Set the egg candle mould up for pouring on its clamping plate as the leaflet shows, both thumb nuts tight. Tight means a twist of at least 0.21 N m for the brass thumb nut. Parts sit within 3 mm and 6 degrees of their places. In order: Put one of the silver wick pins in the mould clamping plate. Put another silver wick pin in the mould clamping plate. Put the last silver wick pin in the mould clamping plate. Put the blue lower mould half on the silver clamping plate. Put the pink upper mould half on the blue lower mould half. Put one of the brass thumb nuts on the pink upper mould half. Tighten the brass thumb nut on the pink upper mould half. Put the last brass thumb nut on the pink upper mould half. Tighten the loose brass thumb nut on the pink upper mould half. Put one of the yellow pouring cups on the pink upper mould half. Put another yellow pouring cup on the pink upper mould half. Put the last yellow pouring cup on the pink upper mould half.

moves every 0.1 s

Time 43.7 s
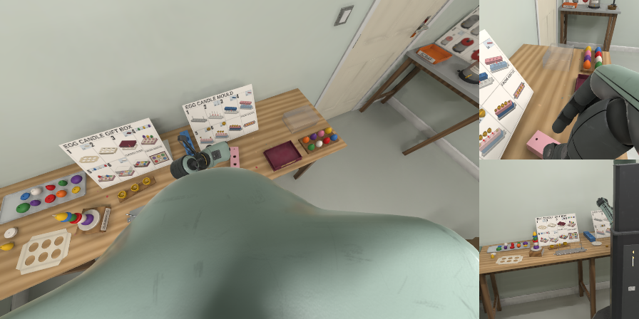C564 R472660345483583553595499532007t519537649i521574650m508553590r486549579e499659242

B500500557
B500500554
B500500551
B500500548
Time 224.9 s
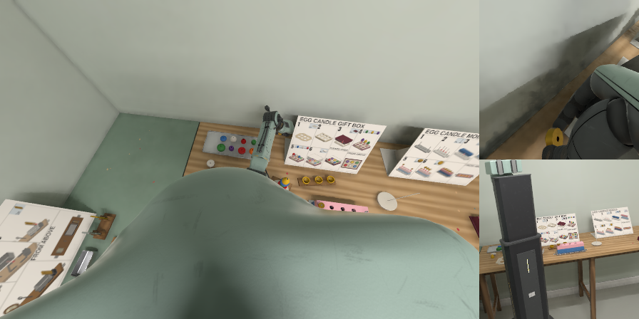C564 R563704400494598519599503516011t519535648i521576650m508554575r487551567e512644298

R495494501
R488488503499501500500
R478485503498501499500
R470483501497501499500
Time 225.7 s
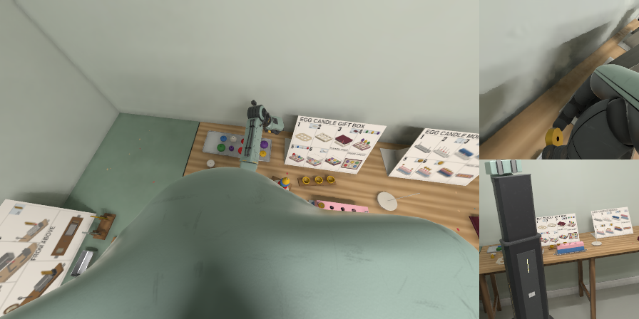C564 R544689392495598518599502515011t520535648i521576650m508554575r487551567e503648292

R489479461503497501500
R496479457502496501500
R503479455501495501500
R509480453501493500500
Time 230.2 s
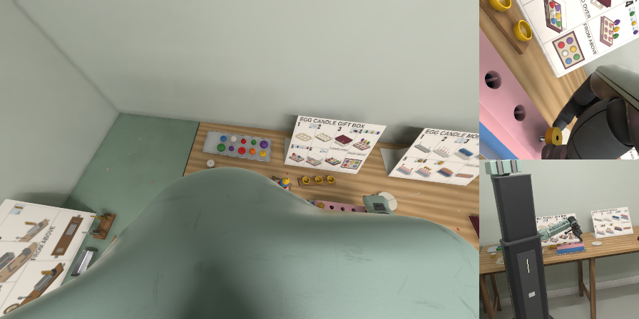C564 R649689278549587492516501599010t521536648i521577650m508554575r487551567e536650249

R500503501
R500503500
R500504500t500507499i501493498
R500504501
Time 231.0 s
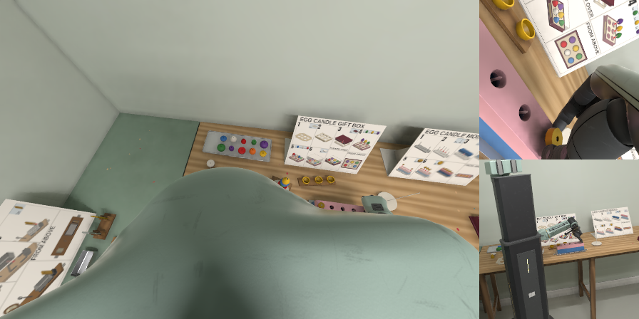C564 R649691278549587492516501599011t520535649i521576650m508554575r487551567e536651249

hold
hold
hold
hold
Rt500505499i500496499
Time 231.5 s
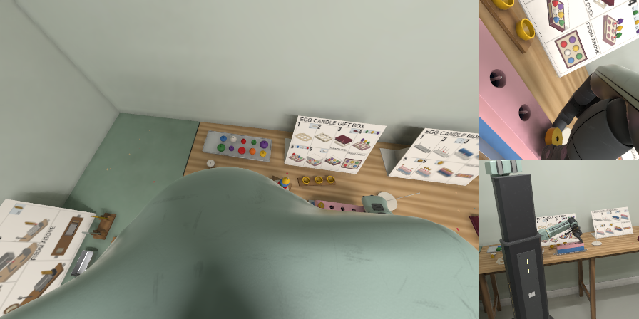C564 R649691278549587492516501599011t520535649i521576650m508554575r487551567e536651249

R500500501501501500500t500501500i500499500
R500500501500500500500t500499500i500501500
R500499500
R500496500t500499500i500501500
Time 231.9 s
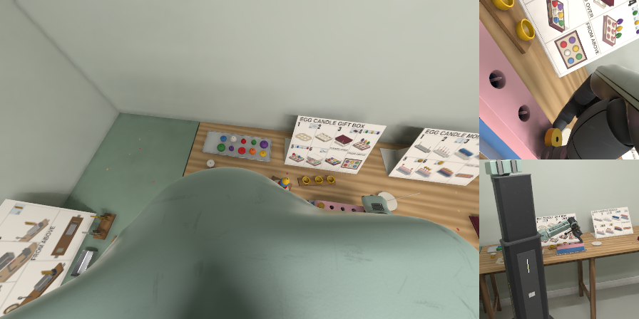C564 R649690278549587492516501599013t520533649i521577650m508554575r487551567e536651248

R500492500i500501500
R500489500t500497500i499504500
R500488500t500499500i500501500m500500502r500499502
R501492500500498502500t500497500i500504500m500499507r500498506
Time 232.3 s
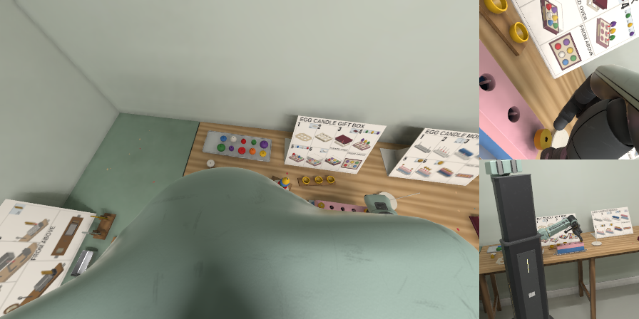C564 R649686278549587492515501599016t520531649i520579650m508554576r487551568e536650249

R501497499501497505500t499495500i499506500m500498509
R501499499501495507500t500491500i499510500m500499505r500499507
R502498499501494509500t500489500i499511500m500500503r500499507
R503498499501492512500t500489500i500511500m500500503
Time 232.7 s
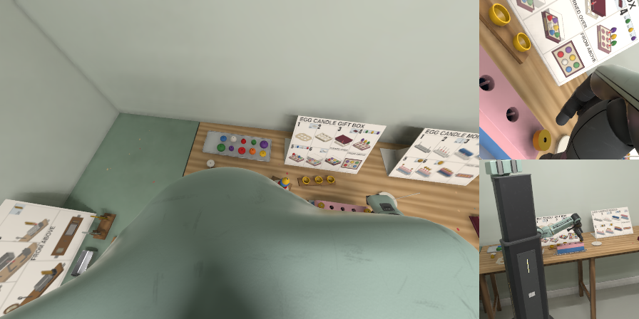C564 R649686278539592497507501600030t520522649i520590650m508552584r487549577e543647248

R503498499501491513500t500489500i500511500m500500506r500500504
R503498499500490514500t500490500i500510500
R503498499500490515500i500506500r500500501
R503498499499491514500
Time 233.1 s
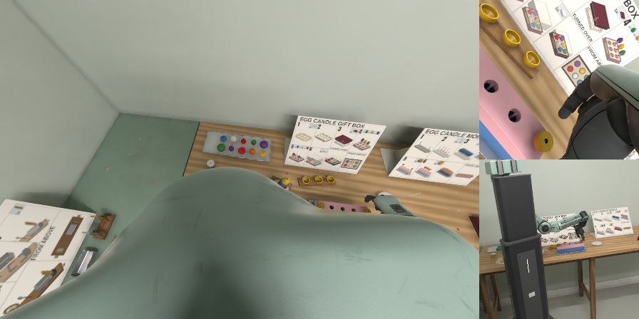C564 R650685278518598501492500600047t520511649i520601650m508552589r487549580e559637247

R503498500499491513500
R502498500499492511500
R502498500498494509500
R501498500499496507500
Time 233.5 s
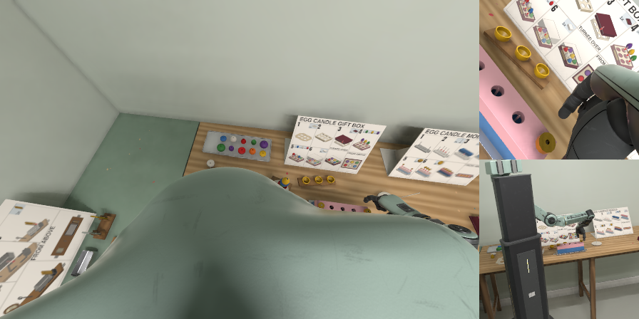C564 R650685278503600500480500598047t520510649i520601650m508552589r487549580e572624248

R501498500499497504500
hold
hold
R499500500500500500500
hold
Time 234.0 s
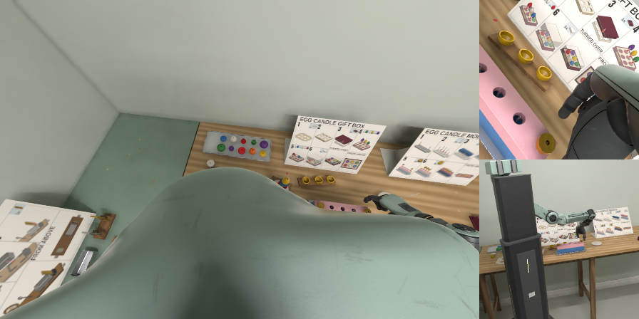C564 R650685278500600500478500598047t520510649i520601650m508552589r487549580e576620248

hold
Rt500498500i501504500m499500505
Rt500491500i504511501m498504524
Rt500483500i506519500m498530550
Rt500482499i507518499m500557552
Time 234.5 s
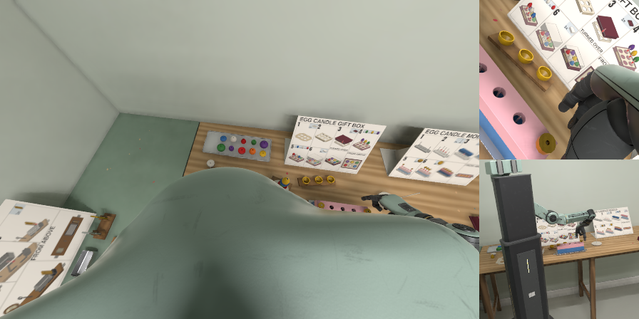C564 R650685278500600500479500598074t520498650i524617651m507565628r487549580e576620248

Rt500485498i505509499m502567535
Ri505505499m502541513
Rm501523501
hold
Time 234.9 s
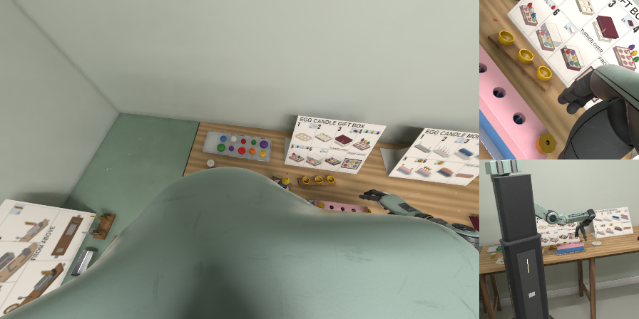C564 R650685278500600500479500598115t520487648i530625649m508622650r487549580e576620248

R500500500t500501500i501497500m500499499
R500504500t500505501i500493501m500492500
R500507500t500508501i500491500m500488500
R500509500t500510501i500490500m500489500
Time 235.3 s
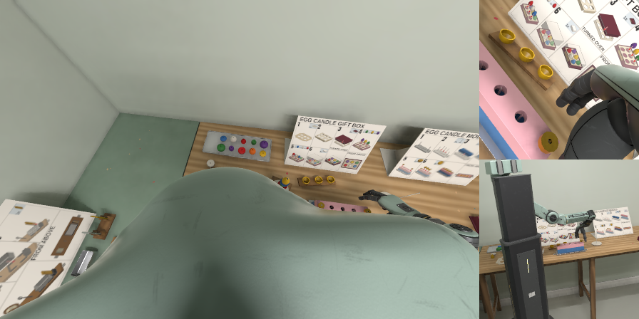C564 R650687278500600500478500598103t520493649i530616650m508614650r487549580e576619248

R500509500t500511500i500490500m500489500
R499509500t500511500i500490500m500489500
R500507500t500511500i500489500m500489500
R500504500t500511500i500489500m500489500
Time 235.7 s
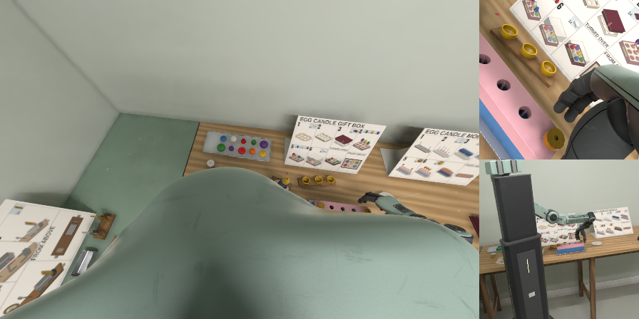C564 R650690278500600500478500598076t520507649i530603650m508601650r487549580e577618248

Rt500511500i500489500m500489500
Rt500511500i500489500m500488500
Rt500510500i500489500m500488500
Rt500510500i500489500m500495500
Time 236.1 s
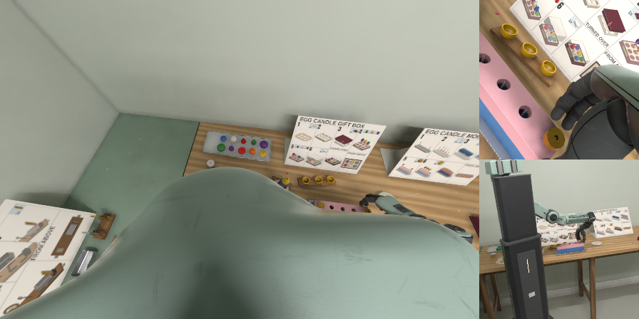C564 R650690278500600500478500598049t520520649i530589650m508586650r487549580e577618248

Rt500510500i500495500m500496500
Rt500503500i500495500m500495500
Rt500503500i500495500m500495500
R500500500500501500500t500504500i500495500m500495500
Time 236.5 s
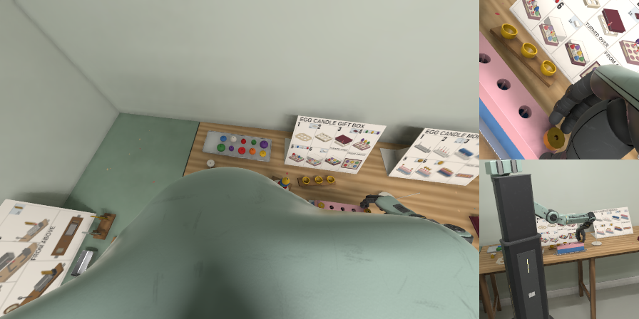C564 R650690278500600500479500598037t520526649i530582650m508581650r487549580e577618248

Ri500494500m500495500
Rt500505500i500495500m500495500
Rt499505500i500494500m500495500
R499500500500504500500t499505500i500494500m500495500
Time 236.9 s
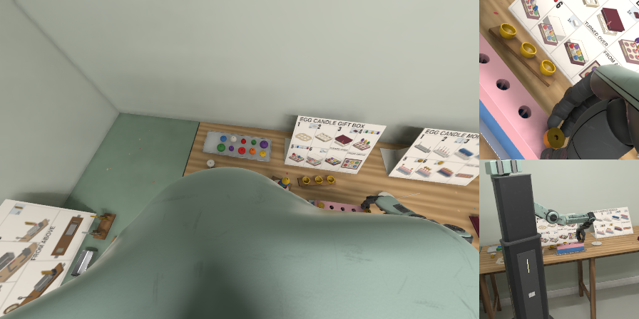C564 R650690278500600500480500598024t520532649i530575650m508575650r487549580e577619248

R499500500500511500500t500505500i500494500m500495500
R499500500500518500500t500502500i500499500m500495500
R499500499500524500500t501507498i500497498m500497498r500500499
R499500499500527500500t502514496i499494498m500495497r500500496
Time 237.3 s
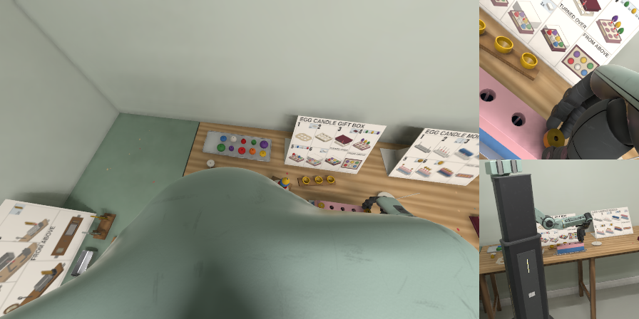C564 R650690278500600500510500599020t519534649i531573650m508574650r487549579e568629247

R500501499500529500500t503520494i499491497m499491495
R500500500500532500500r500500496
R500500500500535500500i498491497m499489496r500500497
R500500500500536499500m500490496r500500497
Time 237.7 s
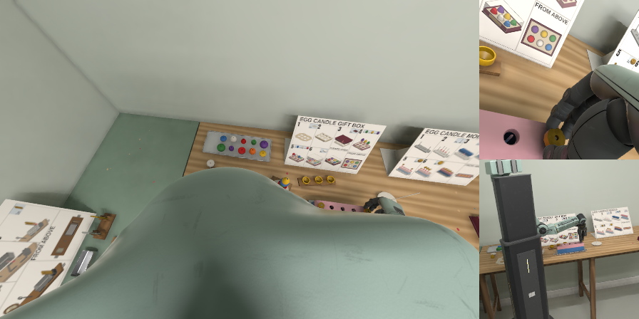C564 R650690278499600500557501582017t519536648i531572650m507573649r487549574e554641248

R499500500500535499500t503518495i498491497r500500497
R499500500500533499500r500501497
R499500500499532500500
R499500500499531500500r500501497
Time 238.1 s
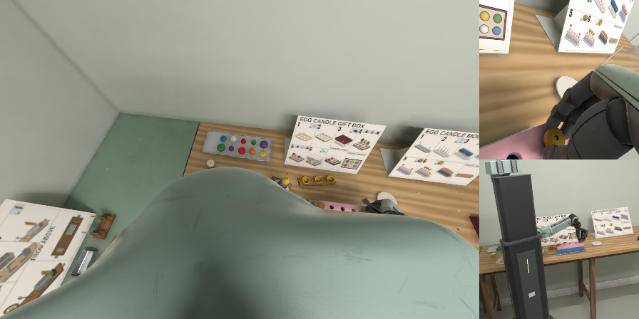C564 R650690278499600501590500544017t519536648i531572650m508573650r487550571e542648251

R500500500499531500500
R500500501499531500500r500501497
R499500501499531500500
R499500500499531500500
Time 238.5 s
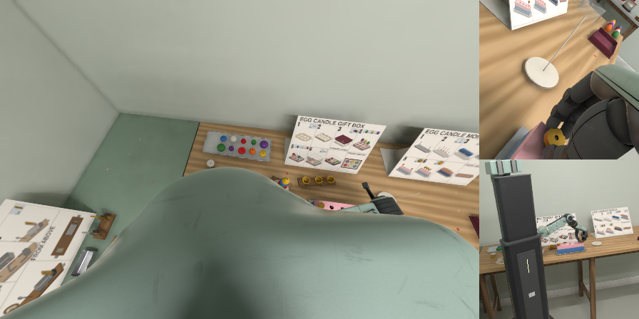C564 R650690278500600501600500497017t518536648i531572650m508573650r487551568e537650255

R500500500499531500500r500501499
R500500501499532500500
R500500501499533500500
R500500501499534501500
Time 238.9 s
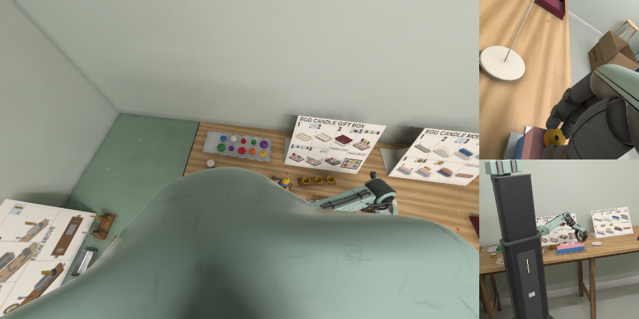C564 R650690278500600501586500450017t518536648i531572650m508573649r487551567e540648261

R500500501499535501500
R500500501499536501500
R500500501499537501500
R500500501499536501500
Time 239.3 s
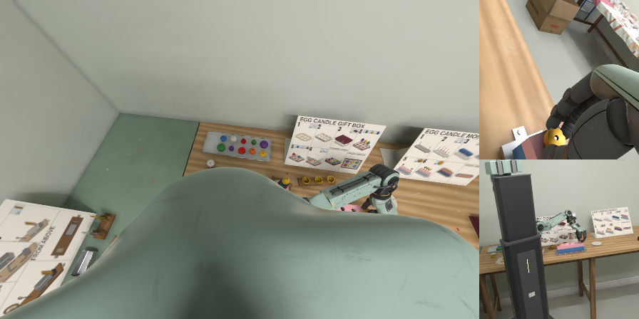C564 R650691278501600501547500411017t518536648i531572650m508573649r487551567e550640269

R500500501499532501500
R500500501500529501500t505518495i498490497
R500500500500528502500
R500500500500525502500
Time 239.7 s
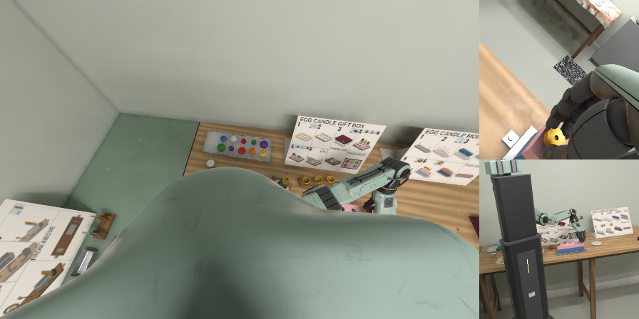C564 R650691278500600500504500400017t519536648i531572650m508573649r487551567e563628275

R500500501500520501500
R500500500500512501500
hold
hold
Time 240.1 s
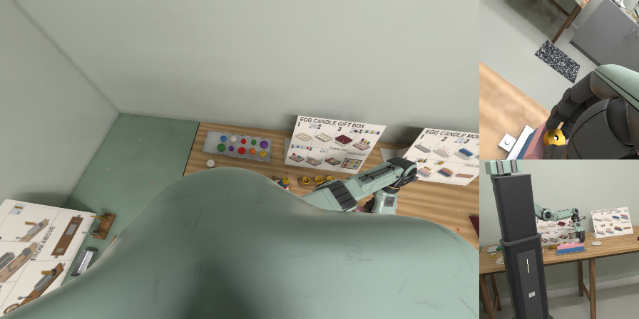C564 R650690278500600500489500401017t519536648i531572650m508573649r487551567e570619277

hold
Rt503510498i499495498m500495498
R500500501500497500500t500501500i500499500m500499500
R500500501500491500500t500499500i500501500m500501500
R500500501501485500500
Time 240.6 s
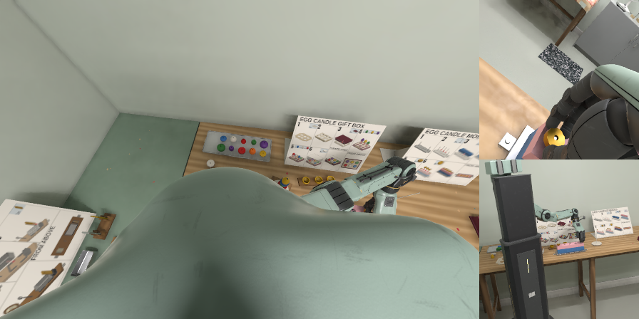C564 R650690278500600500495500400020t519535649i532573650m508574650r487551567e568622277

R500501500500478500500t500499500i500501500m500501500
R500501500500472500500
R500500501500469500500t500496500i500504500m500504500
R500500500500467500500t500492499i500511499m500509499r500498505
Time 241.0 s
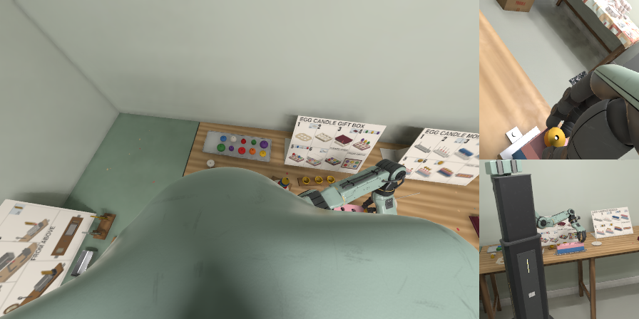C564 R650690278499600500534500406023t519533649i532575650m508576650r487551567e556635272

R499501500500464499500t500493500i499511499m501510499r500498506
R499501499500463499500t501497500i499506500m500505500r500500508
R499500499501464500500t501501501r500499507
R500500500501465500500i500498500r500499506
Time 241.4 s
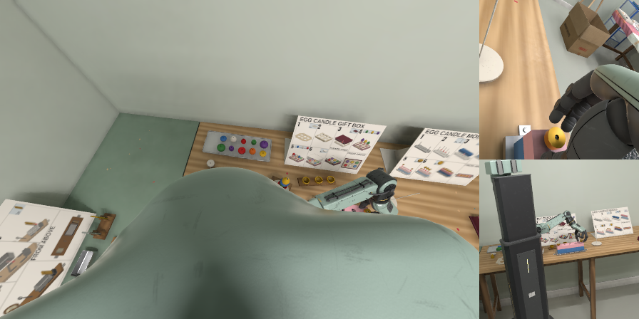C564 R650690278499600500578501438038t519527649i531584650m508584650r487550575e544645264

R500500500501466499500t500502500m500499500
R500500499501467499500i500499500
R500500499501468499500r500500501
R500500500501469500500
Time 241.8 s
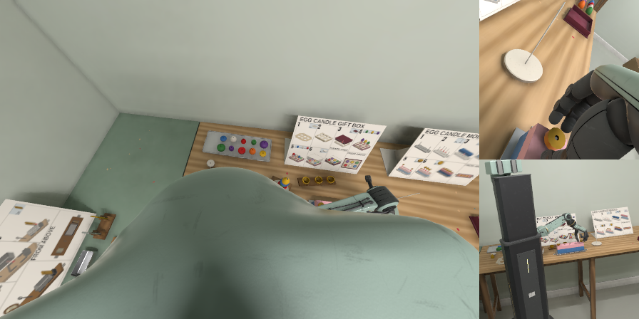C564 R650690278500600500599500485035t520529649i531583650m508583650r487549579e538649257

R500501500501469500500
R500500500501469500500
R500500499501469500500
R500500500501468500500
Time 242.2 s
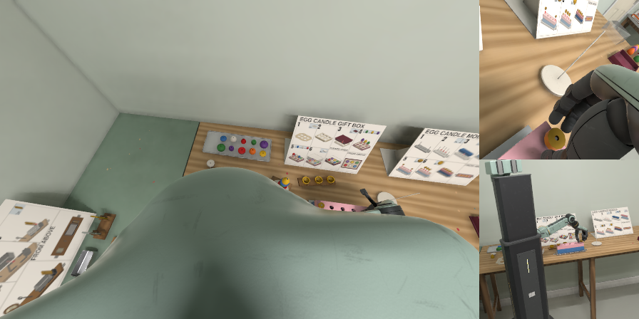C564 R650690278500600499595500532035t520529649i531583650m508583650r487549580e539649253

R500500500501468500500
R500500499501468501500
R500500499501468501500
R500500500501466501500
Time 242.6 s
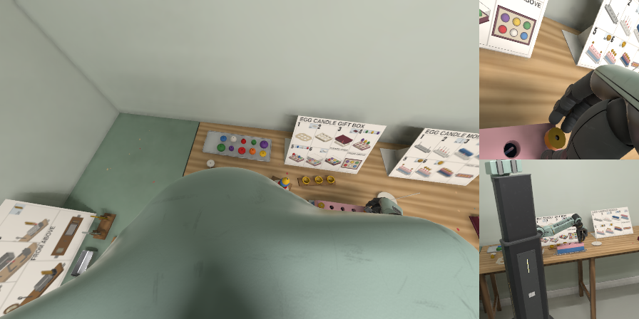C564 R650691278500600499568500573035t520529649i531583650m508583650r487549580e547645249

R500500500501464501500
R500499500501464501500t500502500i500497500m500498500
R500499500501467501500t500505500i500495500m500496500
R500499500501470501500i500495500m500496500
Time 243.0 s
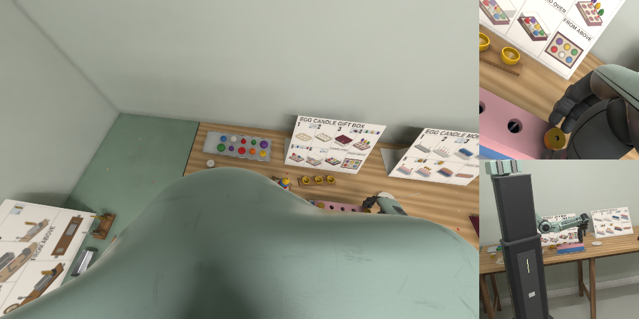C564 R650691278500600500521500598031t520531649i531581650m508581650r487549580e562634247

R500499500500471501500t500504500i500495500m500496500
R500498500500474501500t500504500i500495500m500496500
R499498500500479500500t500501500i500495500m500496500
R499499500500488500500t500499500i500495500m500496500
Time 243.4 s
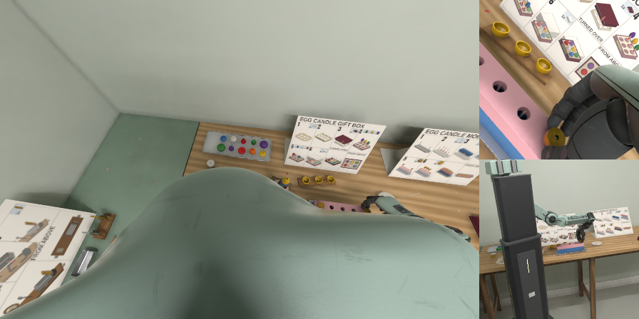C564 R649691278500600500482500598022t520534649i531575650m508576650r487549580e575621248

Ri500495500m500496500
R500500500500506500500t499499500i500499500m500499500
R500500499500515500500t500508498i499497499m500499499r500500499
R500500499500522500500t501516496i499495498m500496498r500500496
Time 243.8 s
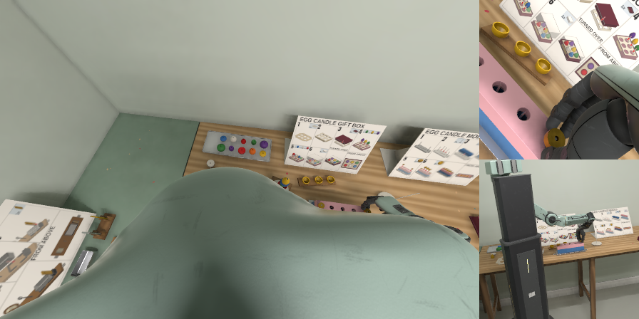C564 R650691278500600500489500599021t520533649i531573650m508575650r487549579e573623247

R500500500500526500500t502521494i498491496m500492496
R500500500500528500500t502518495i498490496m500491496r500500496
R500500500500530500500t502518495r500500497
R500499500500533500500r500500497
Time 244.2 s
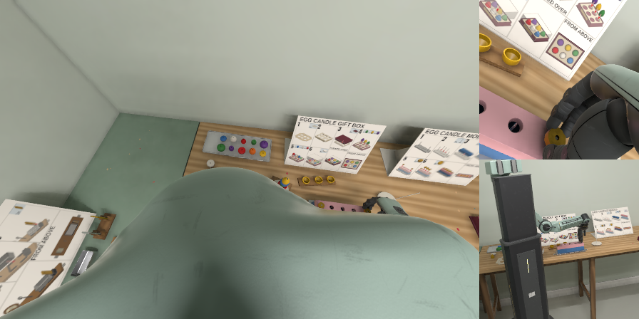C564 R650691278499600500532500595018t519536648i531572650m508574649r487549575e559636247

R500499500500535500500r500500497
R500500500500536499500r500501497
R500500500499534499500
R500499500499532500500r500501497
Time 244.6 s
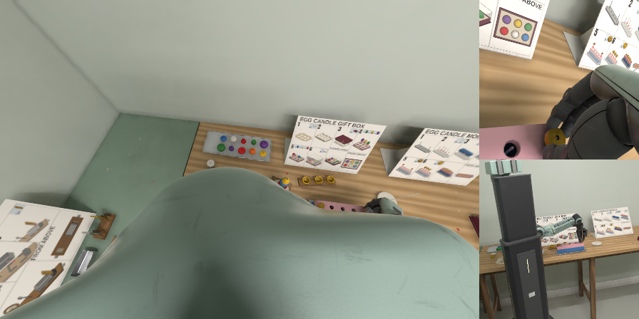C564 R650691278499600500576500565018t519537648i531572650m508574649r487550571e546646249

R500500500500532500500
R500500500500532499500
R500499500500531499500r500501498
R500500500499531500500
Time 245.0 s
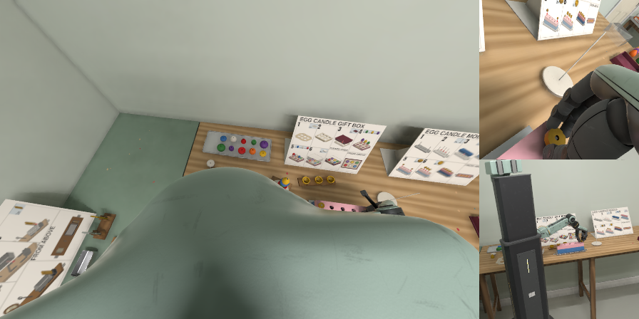C564 R650691278500600501598500522018t519536648i531572650m508574649r487550569e538649253

R500500500499531500500
R500500500500531500500
R500500500500531500500
R500500500499532500500
